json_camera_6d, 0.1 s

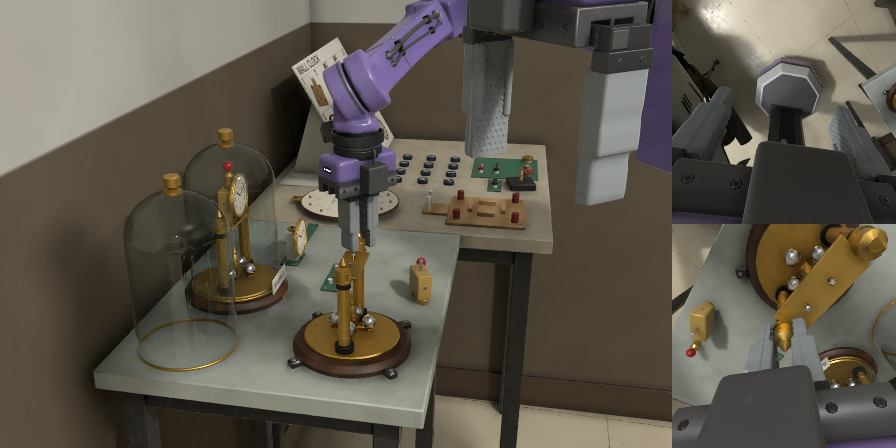R 31 20 1044, 2 93 37, -82 23 -53, 18. L 123 -41 464, 2 93 37, -44 -33 84, 94. Base. Camera 551, -2 -93 -37
{"right": {"position": [0.031, 0.020, 1.044], "rotation": [0.575, 0.291, -0.765, -0.818, 0.227, -0.529], "gripper": 0.018}, "left": {"position": [0.123, -0.041, 0.464], "rotation": [-0.897, 0.180, -0.403, -0.441, -0.327, 0.836], "gripper": 0.094}, "base": [0.000, 0.000, 0.000]}

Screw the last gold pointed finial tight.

{"right": {"position": [0.031, 0.018, 1.044], "rotation": [-0.068, 0.369, -0.927, -0.998, -0.009, 0.069], "gripper": 0.000}, "left": {"position": [0.124, -0.042, 0.464], "rotation": [-0.897, 0.179, -0.403, -0.441, -0.326, 0.836], "gripper": 0.094}, "base": [0.000, 0.000, 0.000]}
